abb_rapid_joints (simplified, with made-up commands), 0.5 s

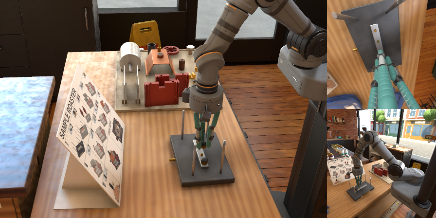R joints -54 36 42 108 -9 36 67, 491 242 97, -2 0 -100, -85 -53 2, 21. Torso joints 868. Base. Camera 740 1237 877, -10 -83 -54, -99 11 2
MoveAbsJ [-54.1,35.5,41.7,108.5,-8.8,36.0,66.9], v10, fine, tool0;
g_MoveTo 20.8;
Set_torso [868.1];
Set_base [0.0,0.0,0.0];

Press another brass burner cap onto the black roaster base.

MoveAbsJ [-54.4,36.3,44.4,108.9,-7.2,31.6,67.2], v40, fine, tool0;
g_MoveTo 11.9;
